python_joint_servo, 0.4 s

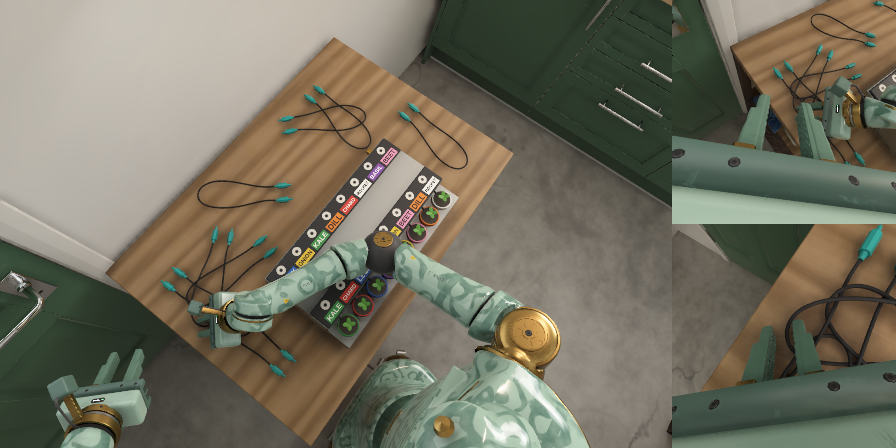R joints 84 7 -76 79 -148 72 8, 629 93 18, 46 44 -77, 69 -72 0, 20. L joints 109 50 -72 92 -105 79 -25, 638 195 248, 49 -52 -70, -72 -70 1, 30. Torso joints 225. Base. Camera 373 21 1030, 15 -29 -95, -80 -59 5
right.servo_j([1.468, 0.130, -1.334, 1.377, -2.586, 1.250, 0.136])
right.gripper.move(0.020)
left.servo_j([1.901, 0.871, -1.256, 1.597, -1.838, 1.383, -0.432])
left.gripper.move(0.030)
torso.move(0.225)
base.move(0.000, 0.000, 0.000)

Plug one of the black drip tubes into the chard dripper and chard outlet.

right.servo_j([1.465, 0.129, -1.335, 1.371, -2.586, 1.244, 0.134])
